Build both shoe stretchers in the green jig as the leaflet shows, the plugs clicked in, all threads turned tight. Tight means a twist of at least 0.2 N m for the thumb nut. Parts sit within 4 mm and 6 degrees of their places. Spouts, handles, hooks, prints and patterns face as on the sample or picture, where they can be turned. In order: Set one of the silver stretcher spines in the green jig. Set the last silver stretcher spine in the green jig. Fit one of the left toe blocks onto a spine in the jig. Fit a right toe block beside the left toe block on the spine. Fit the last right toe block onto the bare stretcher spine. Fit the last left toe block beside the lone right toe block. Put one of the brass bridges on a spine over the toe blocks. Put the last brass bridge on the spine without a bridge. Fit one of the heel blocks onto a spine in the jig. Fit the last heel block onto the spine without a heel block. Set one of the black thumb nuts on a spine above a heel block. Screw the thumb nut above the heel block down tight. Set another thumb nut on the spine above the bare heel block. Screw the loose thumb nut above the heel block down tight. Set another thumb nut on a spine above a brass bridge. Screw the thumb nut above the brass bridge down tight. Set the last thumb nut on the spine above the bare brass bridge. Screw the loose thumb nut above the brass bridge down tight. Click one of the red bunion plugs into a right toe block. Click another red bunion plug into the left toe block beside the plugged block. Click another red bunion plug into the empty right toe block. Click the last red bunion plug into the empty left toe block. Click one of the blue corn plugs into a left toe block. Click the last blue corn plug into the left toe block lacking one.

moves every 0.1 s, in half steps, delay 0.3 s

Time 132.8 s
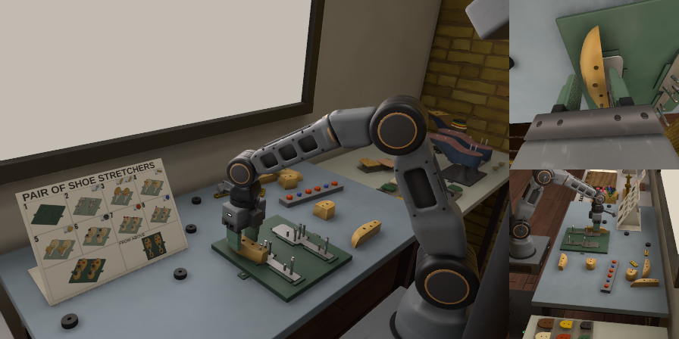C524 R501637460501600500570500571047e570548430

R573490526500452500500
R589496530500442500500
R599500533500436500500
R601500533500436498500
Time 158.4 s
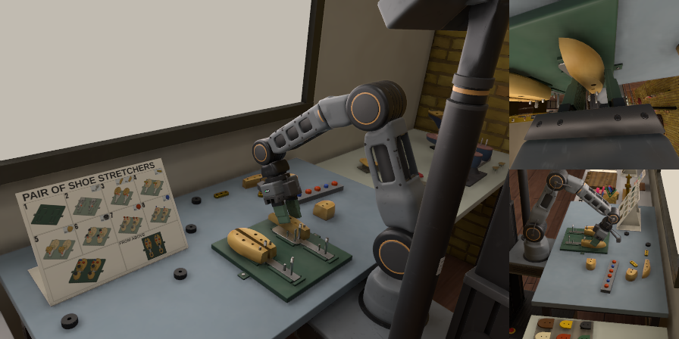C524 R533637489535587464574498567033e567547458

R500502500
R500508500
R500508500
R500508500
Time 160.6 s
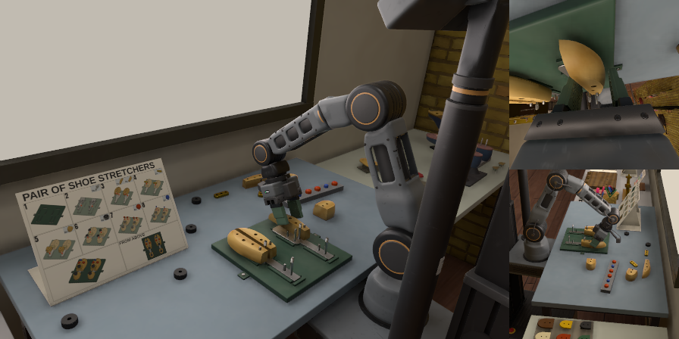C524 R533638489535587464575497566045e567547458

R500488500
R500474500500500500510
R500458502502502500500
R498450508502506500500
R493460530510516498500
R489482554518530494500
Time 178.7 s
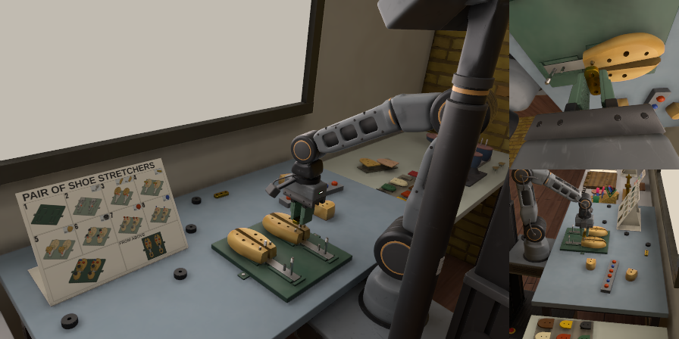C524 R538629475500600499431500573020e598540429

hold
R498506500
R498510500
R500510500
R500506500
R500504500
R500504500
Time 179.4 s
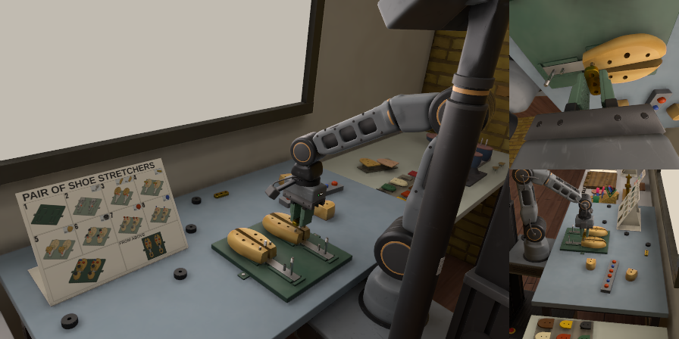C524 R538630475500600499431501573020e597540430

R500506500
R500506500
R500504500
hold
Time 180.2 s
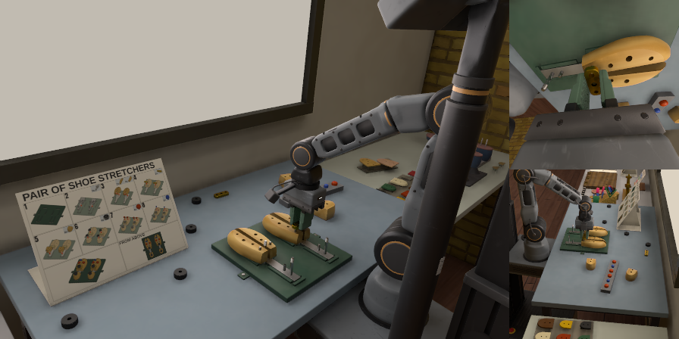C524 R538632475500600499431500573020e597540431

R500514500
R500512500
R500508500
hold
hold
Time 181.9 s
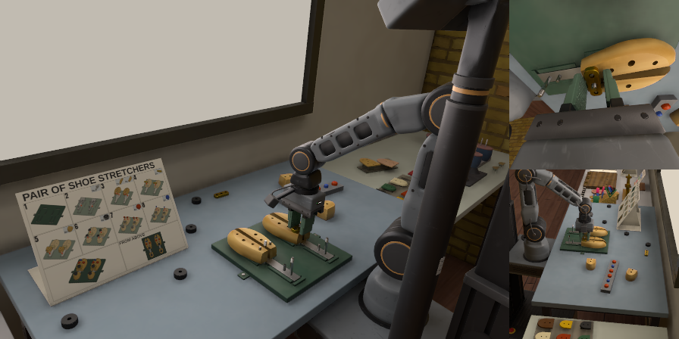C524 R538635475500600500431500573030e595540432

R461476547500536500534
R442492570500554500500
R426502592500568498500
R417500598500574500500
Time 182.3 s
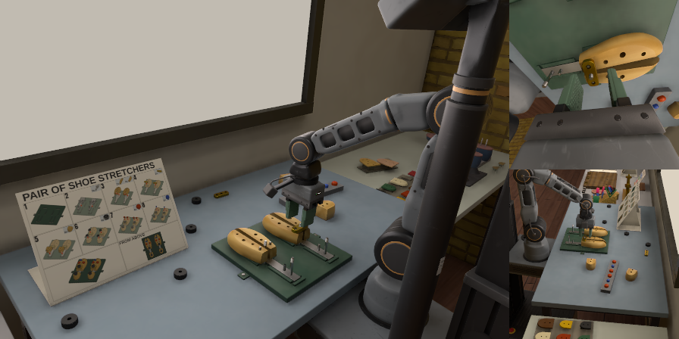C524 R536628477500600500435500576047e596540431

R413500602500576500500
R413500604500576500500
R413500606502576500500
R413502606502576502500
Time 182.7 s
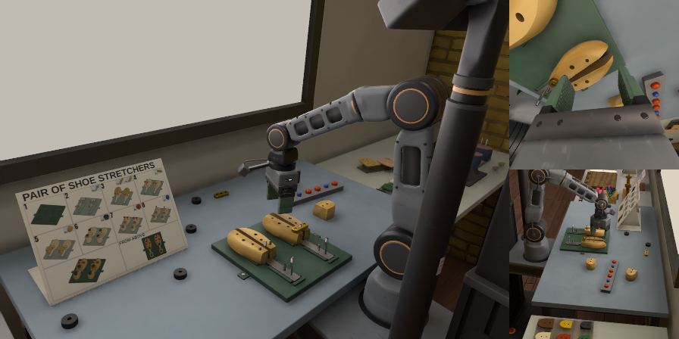C524 R522627494501600500475500597072e580541444

R413502606502576502500
R413504604500574500500
R417514598500568500500
R428528588502560502500
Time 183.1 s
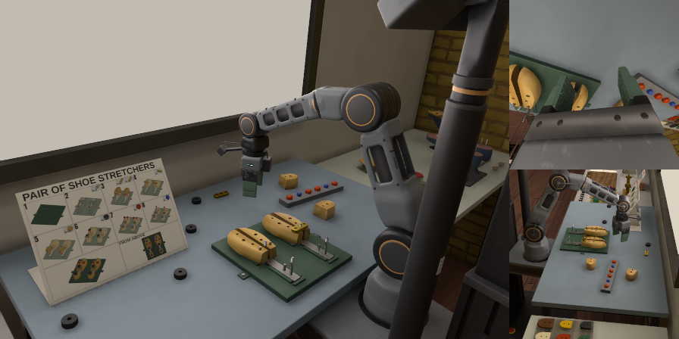C524 R504627515501600500528500596072e563549461

R446550565502546502500
R467562537502528500500
R486552516
R494530506
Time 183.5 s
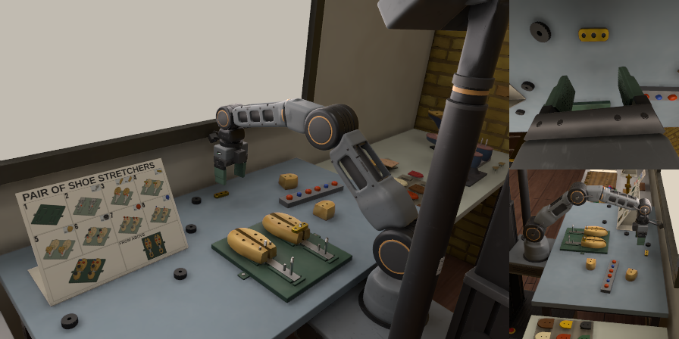C524 R488630535501600500570500572072e548567477

R500512500500500502500
R500506500
R500502500
hold
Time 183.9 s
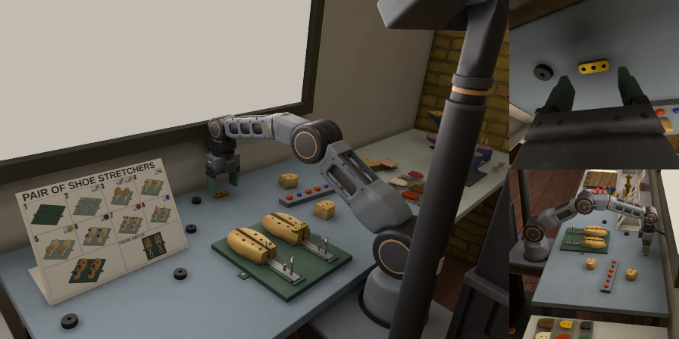C524 R484640540501600500578499563072e543576482

hold
hold
R500506500
R502512500500500500490
R502524500
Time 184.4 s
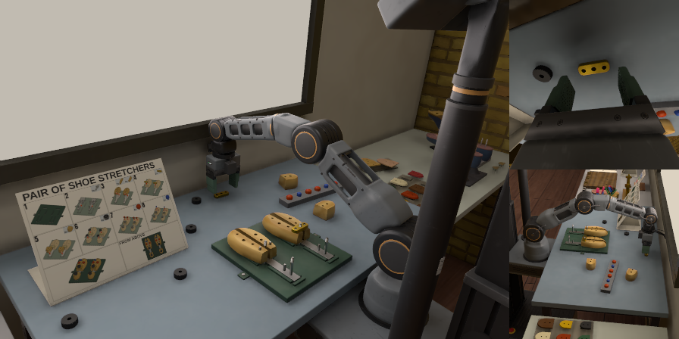C524 R484641540501600500578499563072e543576482

R500532500
R500530500
R500518500
R500506500
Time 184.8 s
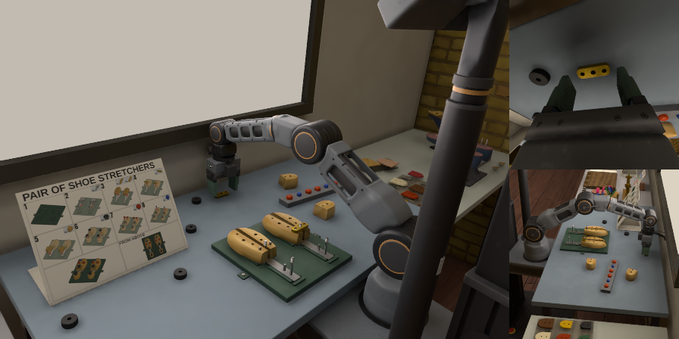C524 R484645540501600500578499563064e543577482

hold
R500500500500500500479
hold
hold
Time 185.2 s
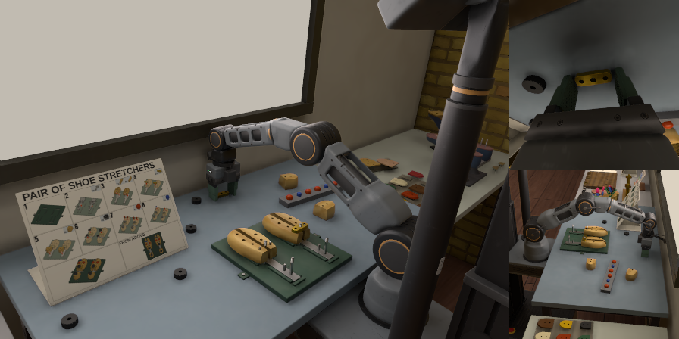C524 R484648540501600500578499563062e542578483

hold
hold
hold
hold
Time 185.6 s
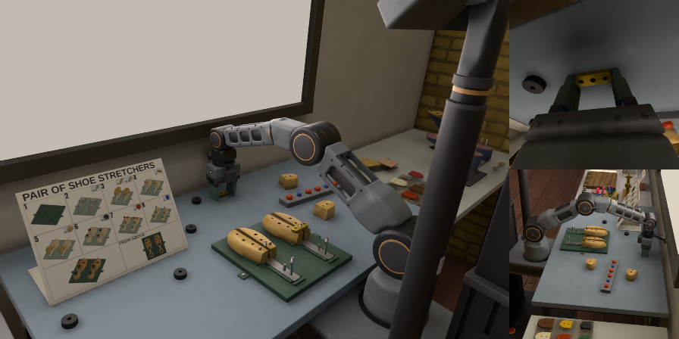C524 R484648540501600500578499563052e542578483

hold
R500488500
R500474498
R504444490502502500500
R509418476
R519402446500504500500
R530408419498504500500
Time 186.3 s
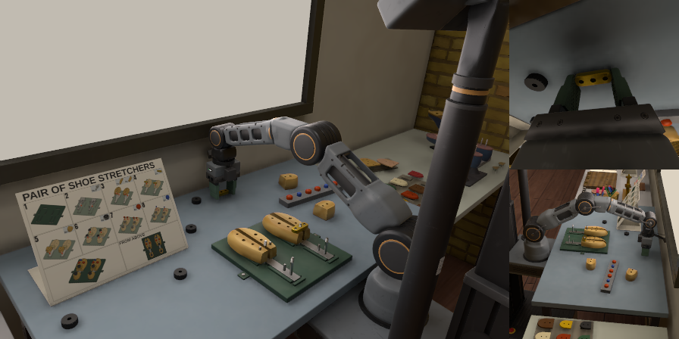C524 R484646540501600500578499563052e543577482

R539434397498504500500
R541464385500504500500
R545488379500504498500
R545496377
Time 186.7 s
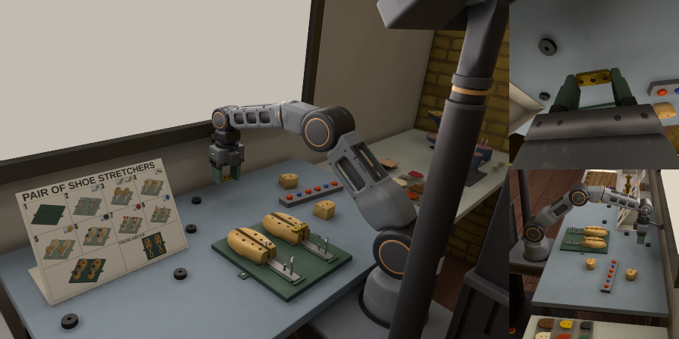C524 R487628530501600500580499561052e549563473

R545500381498502500500
R545500379498500500500
R545500379498498500500
R543502379498494498500
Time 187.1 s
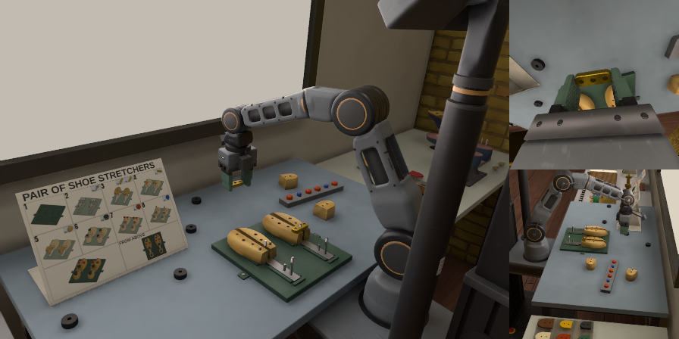C524 R496623506501600501581499559052e561549457

R543502379498492498500
R543500381498490500500
R543500385498488500500
R539504397498488500500
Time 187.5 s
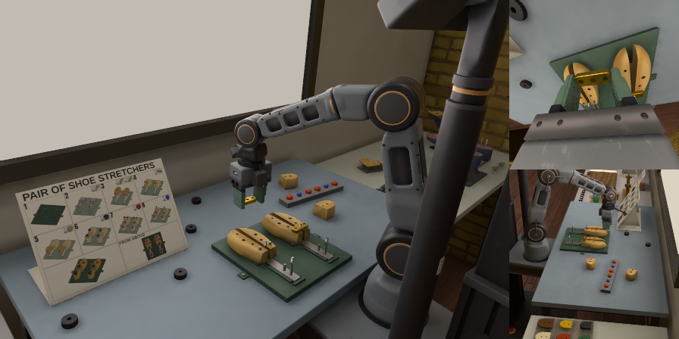C524 R505623481501600501580499560052e575542444

R528514425498490498500
R517524452498492500500
R507528480
R502522492500498500500
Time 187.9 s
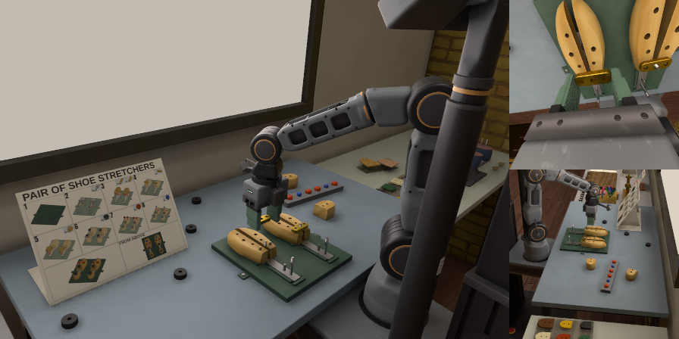C524 R514623458500600501575499566052e589540436

R500514498
hold
hold
hold
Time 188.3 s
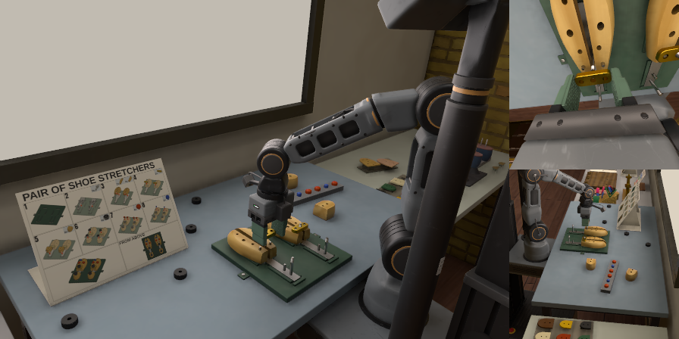C524 R516628452501600500573499569052e590540435

hold
R500506502
R500512502
R500510502
R500506500
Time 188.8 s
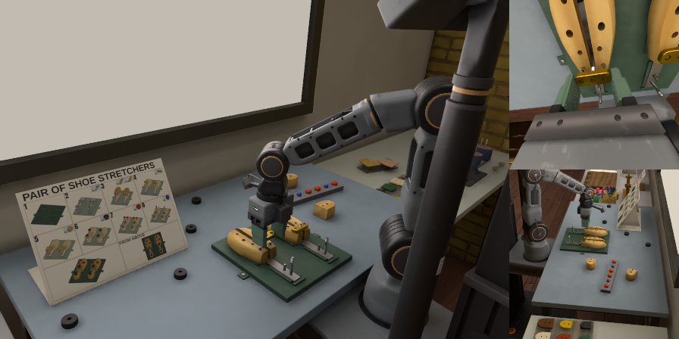C524 R516629452501600500572499569052e590540435

R500504500
R500506500
R500506500
R500506500
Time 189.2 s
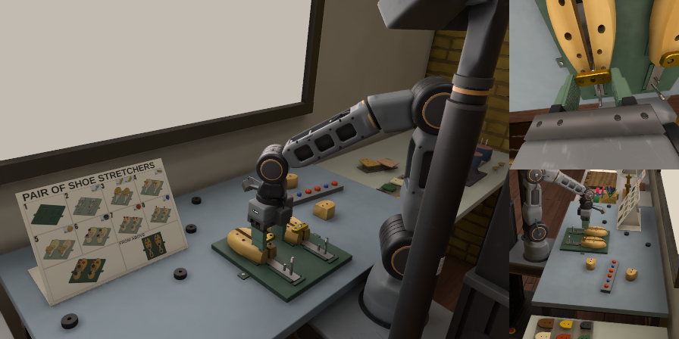C524 R516631452501600500572499569052e589540436

R500504500
hold
hold
hold
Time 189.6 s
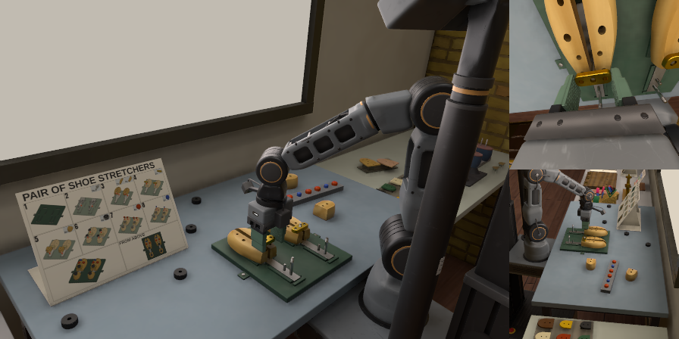C524 R516632452501600500572499569052e588540436

R500506500
R500512500
R500514500
R500512500
hold
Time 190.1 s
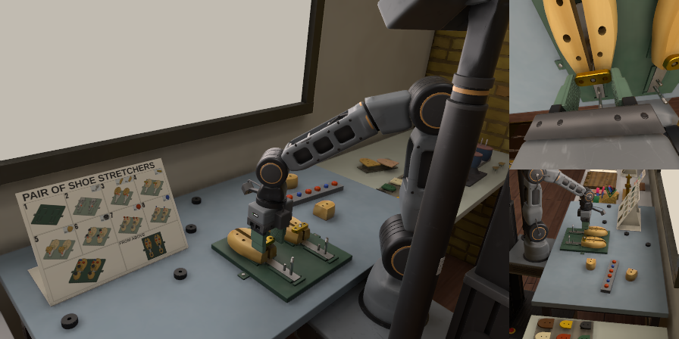C524 R516633452501600500572499569052e587540436

hold
R500504500498500498510
hold
hold
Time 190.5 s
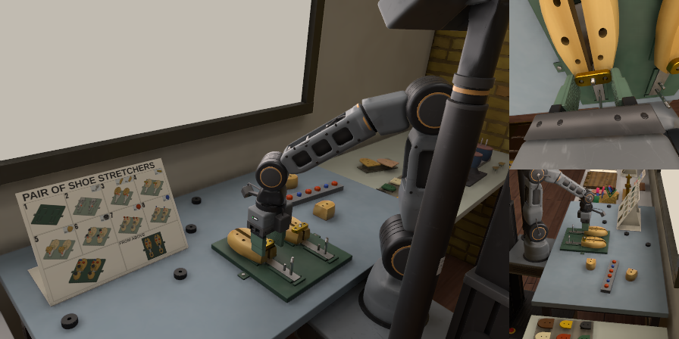C524 R516635452501600500572499569052e586540436

hold
hold
hold
hold
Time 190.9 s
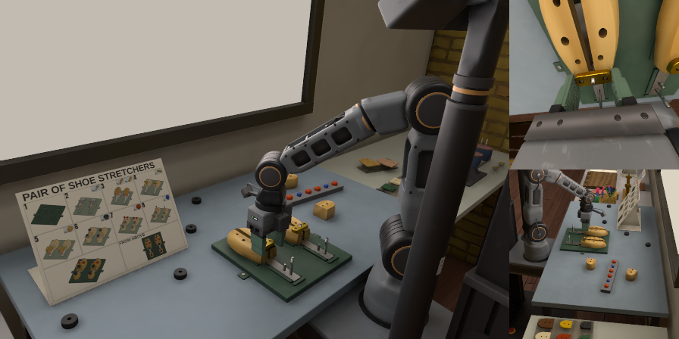C524 R516635452501600500572499569054e586540436

hold
R500488500
R502474502500500500509
R502462508
R503460520500498500500
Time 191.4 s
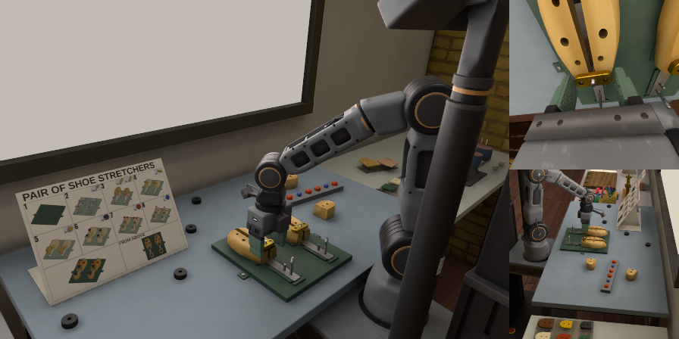C524 R516635452502600499572499569062e585540436

R511474546500492500500
R516490576500486500500
R521500603500480500500
R523502617502476500500
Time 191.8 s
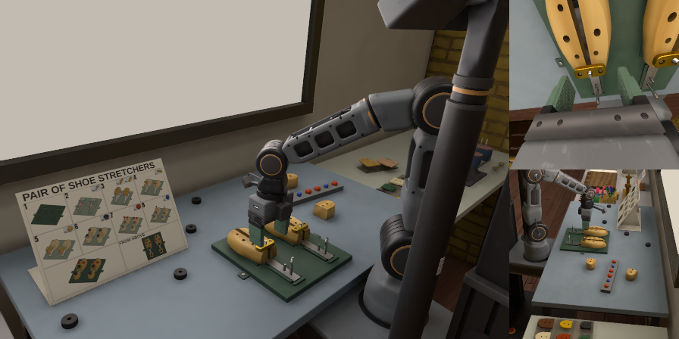C524 R516628455501600499572499570071e589540436

R527500625502474500500
R527500625502472500500
R525500625502470500500
R525500625502466500500
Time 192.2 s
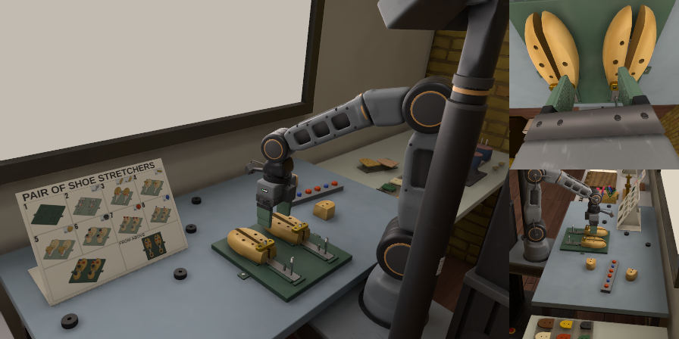C524 R521628476501600499561500580071e587540437

R527502625502464500500
R527502625502462500500
R525502625500460500500
R525500625500456500500
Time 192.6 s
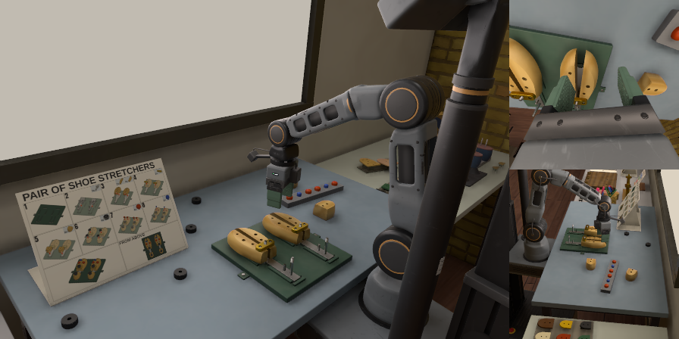C524 R526627502501600499541500591071e580541445

R527500625502454500500
R527502625502454500500
R525502627502452500500
R523502625502450500500
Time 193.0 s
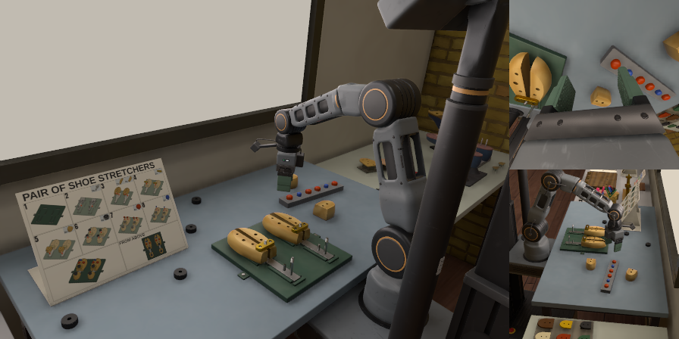C524 R532628527501600499513501599071e574545459

R523502617502450500500
R521504603502456500500
R514516572502468500500
R507528544502480500500
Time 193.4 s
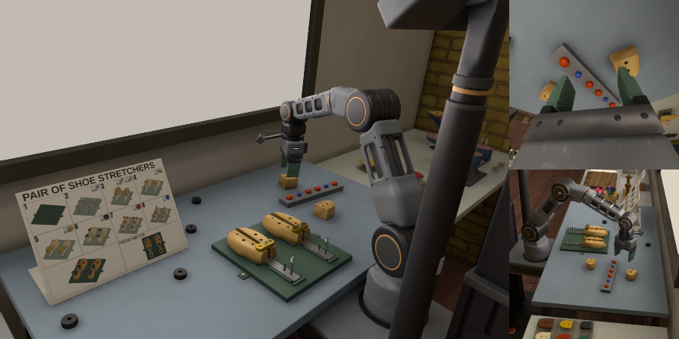C524 R537628553501600499479501598071e571554476

R501530520
R500524506
R500514500
hold
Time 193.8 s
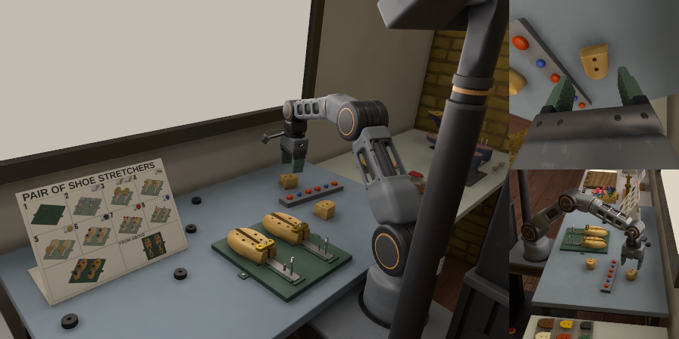C524 R540632566501600499460501592071e570564488

hold
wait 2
R500510500
R498520502500502500490
R498540502
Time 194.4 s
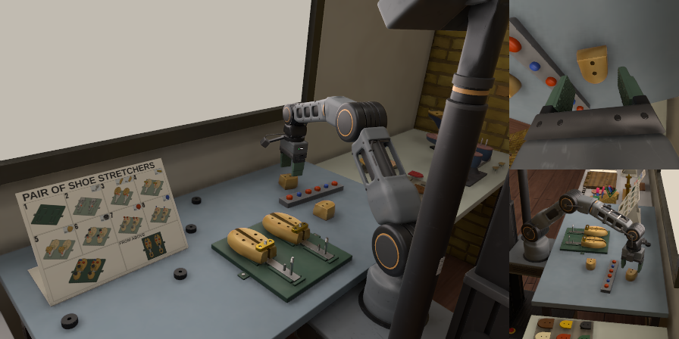C524 R540634566501600500460500592071e570565489

R500550500
R500544500
R500528500
R500514500
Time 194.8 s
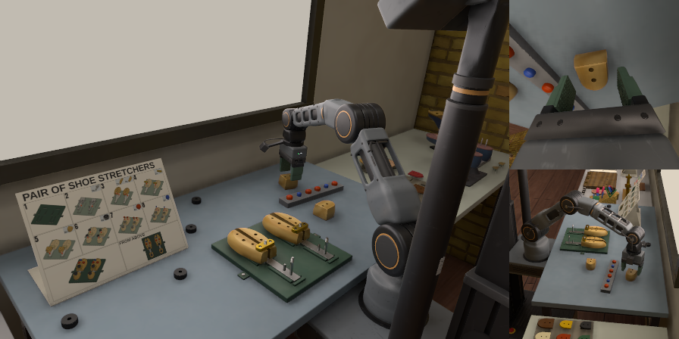C524 R540640566501600500461501592065e569566490

hold
hold
R500498500500500500479
hold
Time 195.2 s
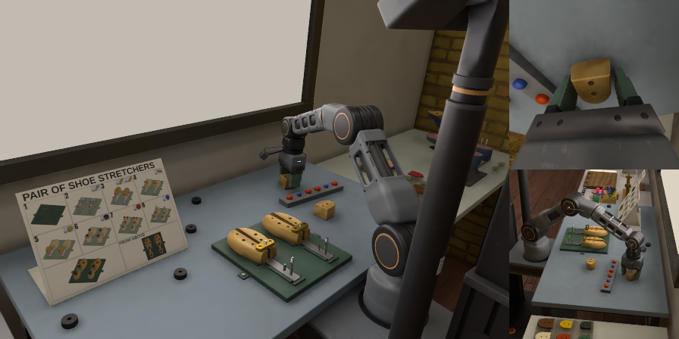C524 R540645566501600500461500592061e569568491

hold
hold
hold
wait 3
R500488500
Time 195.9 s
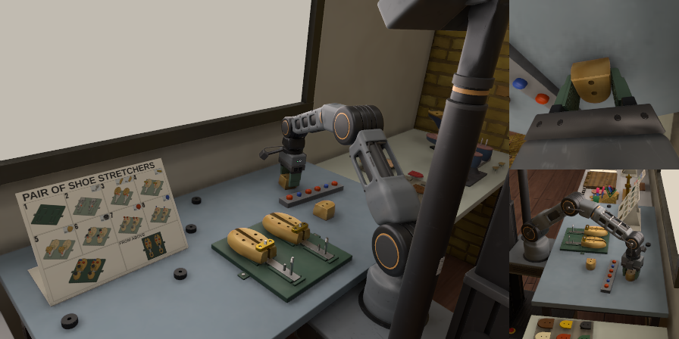C524 R540645566501600500461500592051e569567491

R500470498
R498438486500506500500
R497412468500514500500
R496402436500528500500
R493410404500540500500
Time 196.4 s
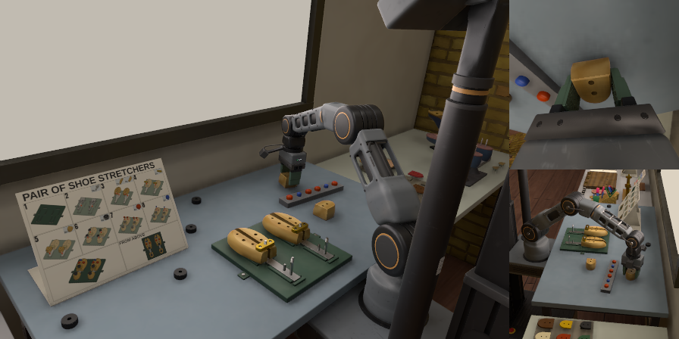C524 R540642566501600500461500592050e569567490

R489440380498550500500
R489468370498554500500
R490490366498554500500
R490498366498552500500
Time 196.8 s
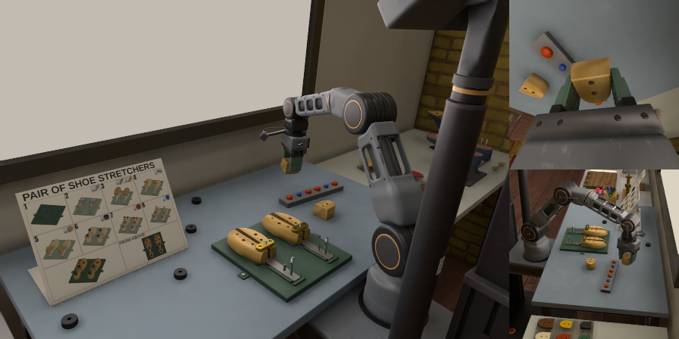C524 R539624554501600501478500598050e572555478

R490500364498550500500
R490502366498548500500
R488500364498544500500
R488500366498542500500
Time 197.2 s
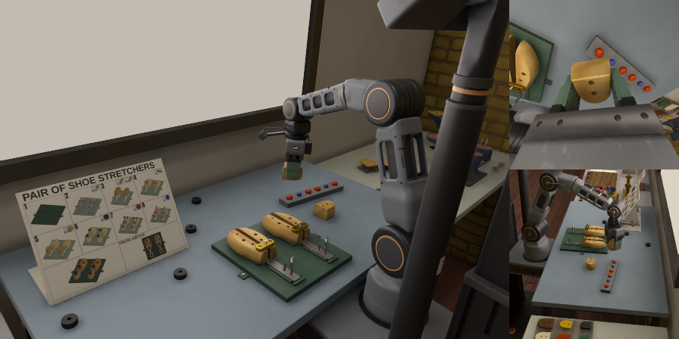C524 R536620527501600500515499599050e577544457

R490500366500538500500
R490502366500534500500
R490502366498530500500
R488500366498526500500
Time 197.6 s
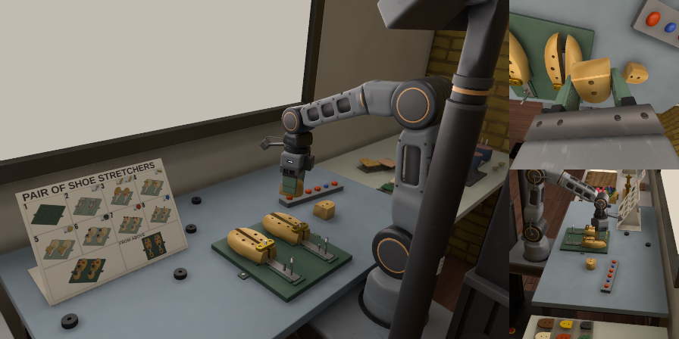C524 R534620500501600500546499589050e587540440

R488500364498520500500
R490500366498516502500
R491500374498514502500
R491502382498510500500
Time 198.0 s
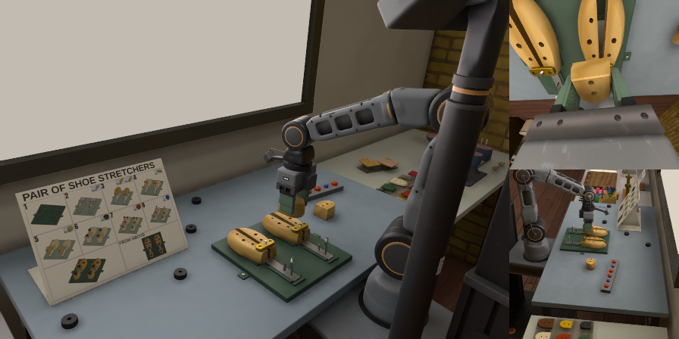C524 R532620472501600501564498577050e599540430

R492512412498506500500
R494524442
R497526472498502500500
R498522490
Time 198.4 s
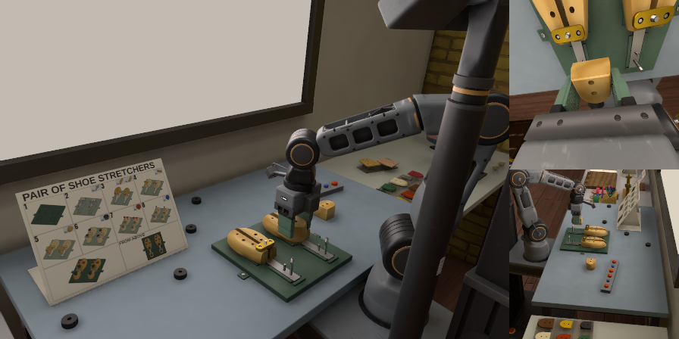C524 R530620446500600502571498570050e609542432

R500514498
R500506500
R500502500
hold
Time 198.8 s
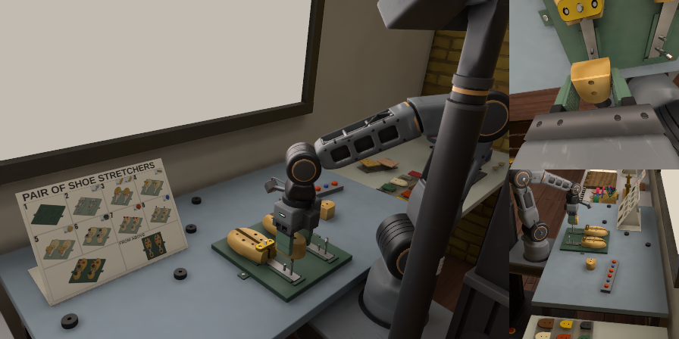C524 R529625438501600501573499569050e607541434

hold
hold
R498504500
R498510500
R500510500
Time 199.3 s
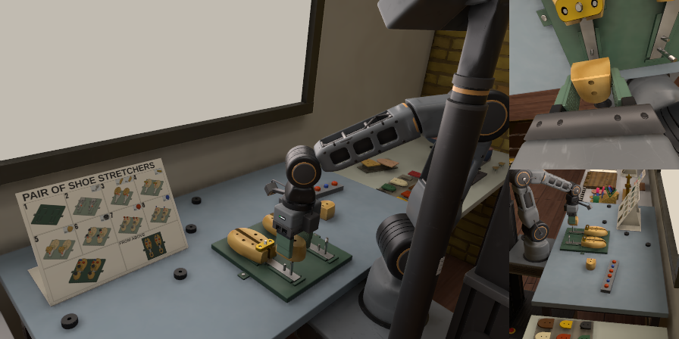C524 R529626438501600501573499569050e607541434

R500506500
R500504500
R500506500
R502506500
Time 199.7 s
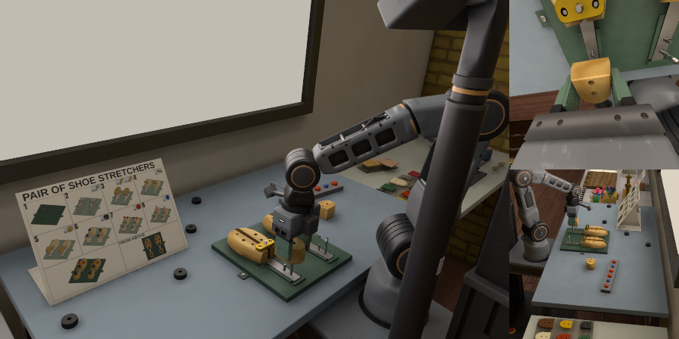C524 R529627438501600501573499569050e606541435

R500506500
hold
hold
hold
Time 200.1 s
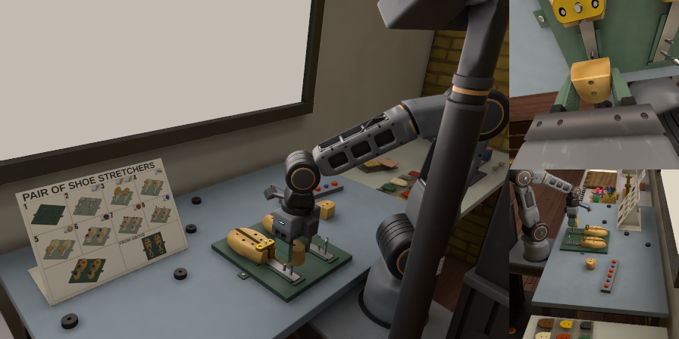C524 R529629438501600501573499569050e605541435

R500504500
R500510500
R500522500
R500532500
R500538500
